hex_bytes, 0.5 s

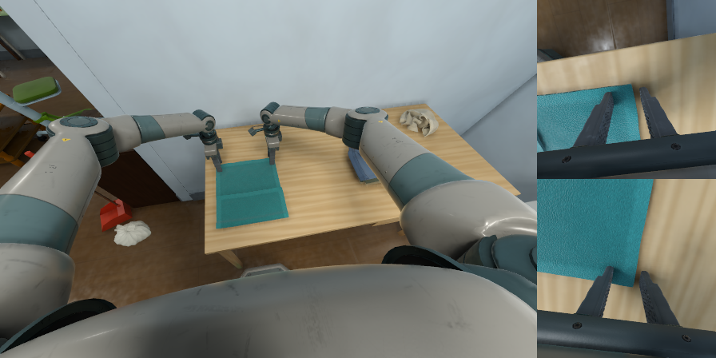R 14 709 573, 1 100 -4, -17 4 98, 43. L -242 709 530, 1 100 -4, -17 5 98, 43. Base. Head -9 57. Camera 1524, 0 84 54, 100 0 0

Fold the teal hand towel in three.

8017B6805822806802C717F97B8806821802800C71800800800800800
